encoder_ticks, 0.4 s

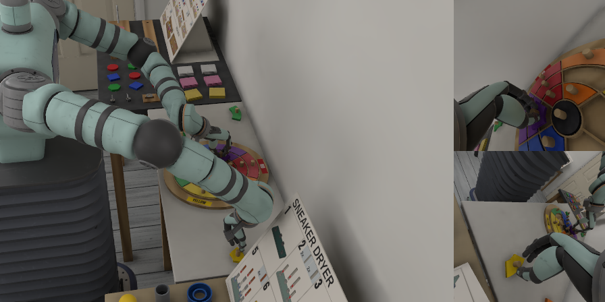R joints 87 59 -126 72 -37 55 41, 485 -335 47, 14 -14 -98, -32 93 -19, 19, tips 13 24 104, 20 55 105, 6 55 105. L joints 62 20 -77 85 50 -108 127, 514 32 47, 10 16 -98, -97 -21 -13, 5, tips 13 -30 104, 20 -47 105, 5 -48 105. Torso joints 283. Base. Camera 244 -1246 1051, 17 78 -61, 98 -20 3
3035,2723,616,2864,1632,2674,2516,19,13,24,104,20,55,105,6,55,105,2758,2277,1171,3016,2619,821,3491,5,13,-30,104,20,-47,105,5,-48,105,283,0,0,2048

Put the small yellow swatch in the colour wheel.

3001,2704,629,2831,1639,2670,2500,11,13,29,104,20,51,105,6,50,105,2756,2276,1157,3006,2594,867,3468,0,13,-35,103,19,-45,104,5,-45,104,283,0,0,2048
